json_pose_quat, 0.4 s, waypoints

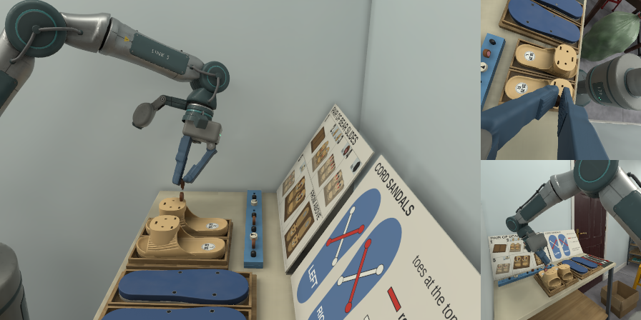R 514 -165 135, -47 -24 -85, -73 65 21, 6. Base. Camera 111 -1013 517, 52 78 -34, 83 -56 0
{"arm": {"position": [0.514, -0.165, 0.135], "rotation": [0.272, 0.415, -0.868, 0.007], "gripper": 0.006}, "base": [0.000, 0.000, 0.000]}

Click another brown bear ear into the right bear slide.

{"arm": {"position": [0.490, -0.193, 0.118]}}
